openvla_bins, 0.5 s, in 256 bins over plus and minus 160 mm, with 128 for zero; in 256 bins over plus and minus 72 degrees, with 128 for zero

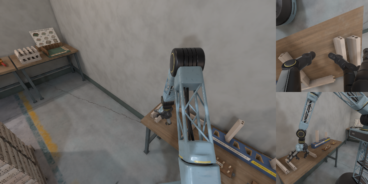R 240 254 1135, 8 69 72, -41 -64 65, 41, tips 0 -33 176, 30 124 157, 0 31 178, -30 124 157. Base. Camera 1021, 0 -77 -64

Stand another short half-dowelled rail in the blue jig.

87 116 163 126 106 103 68 128 128 128 128 128 128 128 128 128 128 128 128 128 128 128
